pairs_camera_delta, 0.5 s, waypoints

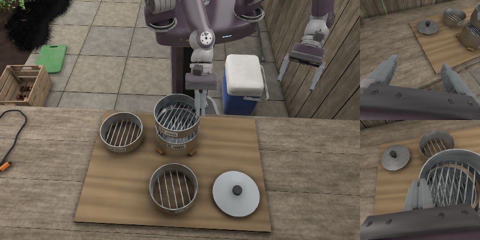R 64 -25 814, -1 98 18, -100 -1 0, 4. L 389 -126 855, -36 93 4, -85 -35 41, 94. Camera 826, 1 -58 -81

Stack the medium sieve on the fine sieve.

R: position x=-1 y=+10 z=+15 rotation rx=-0.5 ry=-0.4 rz=+0.3 grip=-4 | L: position x=+0 y=+0 z=+0
